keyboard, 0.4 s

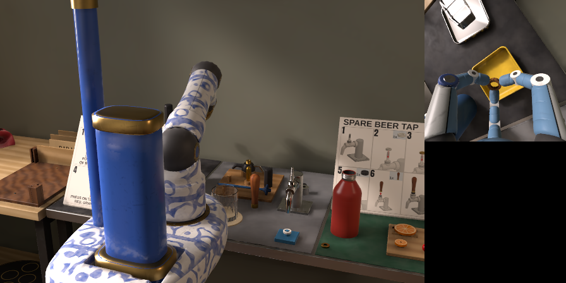R -125 731 1899, -39 90 20, 92 38 10, 19, tips 0 -19 133, 15 8 132, -15 7 132. Base. Camera 786, 0 34 94, 100 1 0

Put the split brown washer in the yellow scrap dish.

> a14 f21 w9 l1 x15
